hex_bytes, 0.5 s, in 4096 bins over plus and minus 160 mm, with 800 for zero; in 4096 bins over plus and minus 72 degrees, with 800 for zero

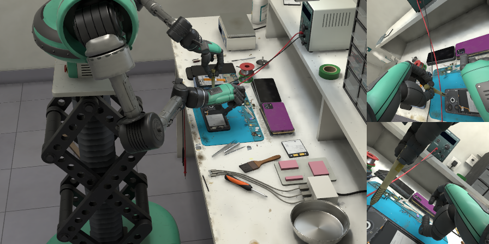R 163 1072 1591, 59 79 19, 75 -62 25, 16, tips 17 25 106, 17 68 107, 6 44 74, -10 41 66, -21 39 60. L 84 994 1672, 6 100 4, -82 7 -57, 5, tips 16 -38 124, 24 -57 125, 6 -58 125, -10 -43 56, -22 -42 51. Base. Camera 1888, -1 58 81, 100 1 0

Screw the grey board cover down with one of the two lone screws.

800800800800800800D648008008008008008008008008008008008008008008007EF7FE81281885BD96FFF8008008008027EF80C7FC8107FB800800800800800800800800800
